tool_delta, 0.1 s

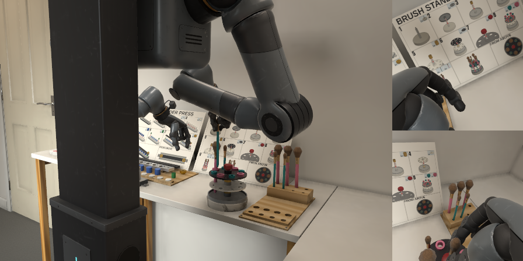R 76 175 1083, -14 91 40, 98 9 16, 0, tips 16 38 123, 24 57 125, 6 45 63, -14 42 57. L -53 274 1247, 20 97 -16, -54 -2 -84, 20, tips 17 -21 123, 26 -71 124, 6 -44 75, -13 -40 67. Base. Camera 1250, 0 17 99, 100 -1 0

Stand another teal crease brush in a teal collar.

R505495507500500500501t502507498i499493498m500500500r500500500 L501500500t500501500i500501500m500500499r500500500 B500500500
